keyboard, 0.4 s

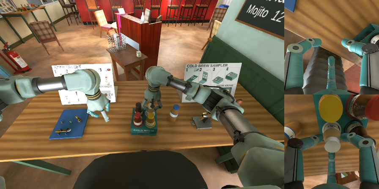R 56 538 404, -2 100 0, -81 -2 58, 45, tips 0 -30 146, 27 15 146, -26 15 146. L -205 493 315, 0 100 0, 39 0 92, 52, tips 0 34 146, 30 -17 146, -29 -17 146. Base. Camera 1536, 0 73 68, 100 0 0

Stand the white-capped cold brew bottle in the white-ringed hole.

R> d1 r33 w1 z2 thumb 0 -2 0 index 2 1 0 middle -2 1 0
